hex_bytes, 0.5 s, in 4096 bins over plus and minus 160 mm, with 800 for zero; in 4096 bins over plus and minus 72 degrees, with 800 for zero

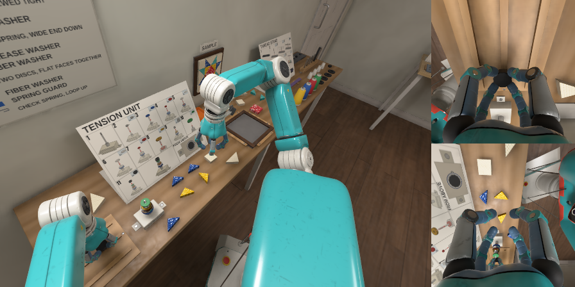R 35 483 437, 1 100 0, 6 0 -100, 34, tips 0 -24 123, 23 0 123, 0 23 123, -23 0 123. L -262 629 164, 1 100 -1, -100 0 -5, 26, tips 0 19 123, 20 0 122, 0 -21 122, -19 0 122. Camera 676, 8 73 68, 99 -10 0

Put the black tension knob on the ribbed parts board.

800800800800800800BA18008008008008008008008008008008008008028058BE7F480280ACCE8008788288A7800848800756849757800847
